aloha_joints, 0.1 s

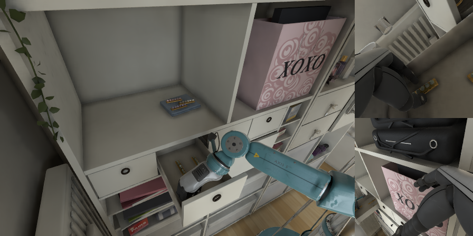R joints 56 47 -24 137 -91 76 -108, 315 -77 1540, -25 69 -68, 93 37 3, 96, tips 15 -12 123, 21 106 124, 4 106 125. L joints -7 16 30 92 -20 -75 71, 274 594 1079, 5 8 -100, 6 -100 -8, 12, tips 15 -28 124, 15 -66 126, 6 -43 73. Torso joints 659. Camera 36 742 1580, 73 -34 -60, -43 -90 0
[-0.114, 0.275, 0.517, 1.610, -0.354, -1.310, 1.231, 0.12, 0.015, -0.028, 0.124, 0.015, -0.066, 0.126, 0.006, -0.043, 0.073, 0.985, 0.818, -0.423, 2.384, -1.590, 1.326, -1.885, 1.00, 0.015, -0.012, 0.123, 0.021, 0.106, 0.124, 0.004, 0.106, 0.125, 0.659]

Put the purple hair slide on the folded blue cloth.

[-0.133, 0.275, 0.497, 1.695, -0.389, -1.373, 1.234, 0.12, 0.015, -0.028, 0.124, 0.015, -0.066, 0.126, 0.006, -0.043, 0.073, 0.987, 0.818, -0.423, 2.384, -1.589, 1.327, -1.884, 1.00, 0.015, -0.012, 0.123, 0.021, 0.106, 0.124, 0.004, 0.106, 0.125, 0.658]
